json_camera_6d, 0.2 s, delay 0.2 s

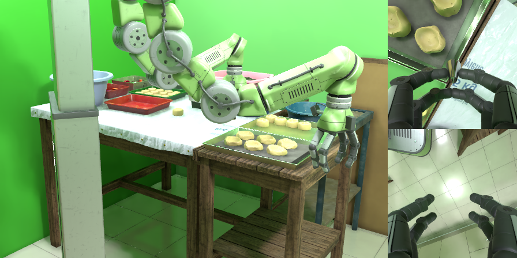R 356 88 1177, -1 96 29, 87 -13 47, 60, tips 18 -38 147, 18 38 147, -18 38 147, -18 -38 147. L 151 -63 1754, 0 96 28, -98 -6 19, 13, tips 18 15 131, 18 -14 131, -18 -6 131, -18 5 131. Base. Camera 530, 1 -96 -28
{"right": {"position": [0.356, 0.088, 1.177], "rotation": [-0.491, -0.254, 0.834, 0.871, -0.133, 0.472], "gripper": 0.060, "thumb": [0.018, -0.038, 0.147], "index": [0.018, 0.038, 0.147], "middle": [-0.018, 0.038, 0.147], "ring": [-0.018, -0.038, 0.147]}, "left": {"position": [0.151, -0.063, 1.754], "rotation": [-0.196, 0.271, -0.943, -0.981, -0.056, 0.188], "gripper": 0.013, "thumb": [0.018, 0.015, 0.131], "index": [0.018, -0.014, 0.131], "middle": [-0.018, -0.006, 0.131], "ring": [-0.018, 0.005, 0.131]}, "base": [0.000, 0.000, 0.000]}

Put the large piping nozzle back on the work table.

{"right": {"position": [0.356, 0.088, 1.177], "rotation": [-0.491, -0.254, 0.834, 0.871, -0.133, 0.473], "gripper": 0.060, "thumb": [0.018, -0.038, 0.147], "index": [0.018, 0.038, 0.146], "middle": [-0.018, 0.037, 0.146], "ring": [-0.018, -0.038, 0.147]}, "left": {"position": [0.090, -0.084, 1.830], "rotation": [-0.197, 0.275, -0.941, -0.980, -0.061, 0.188], "gripper": 0.000, "thumb": [0.018, 0.007, 0.126], "index": [0.018, -0.001, 0.124], "middle": [-0.018, 0.005, 0.124], "ring": [-0.018, -0.006, 0.124]}, "base": [0.000, 0.000, 0.000]}
